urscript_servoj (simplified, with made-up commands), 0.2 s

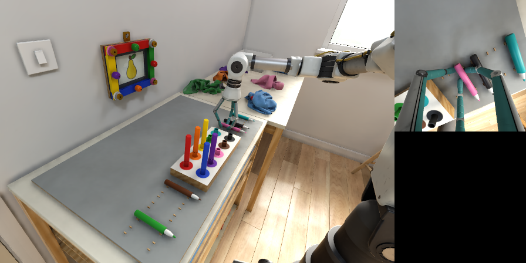R joints 34 63 -38 88 -113 86 -16, 487 -419 21, 0 0 -100, -87 -50 0, 26, tips 0 -20 199, 17 10 199, -17 9 199. Torso joints 368. Base. Camera 234 390 529, 37 -75 -56, -86 -50 9
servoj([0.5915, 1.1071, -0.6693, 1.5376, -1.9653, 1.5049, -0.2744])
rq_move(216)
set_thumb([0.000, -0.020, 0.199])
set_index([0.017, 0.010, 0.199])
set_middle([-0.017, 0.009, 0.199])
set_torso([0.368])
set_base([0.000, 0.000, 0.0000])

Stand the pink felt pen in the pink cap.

servoj([0.5894, 1.1157, -0.6626, 1.5413, -1.9448, 1.4976, -0.3055])
rq_move(240)
set_thumb([0.000, -0.017, 0.198])
set_index([0.012, 0.007, 0.198])
set_middle([-0.012, 0.007, 0.198])
set_base([0.000, 0.000, 0.0001])
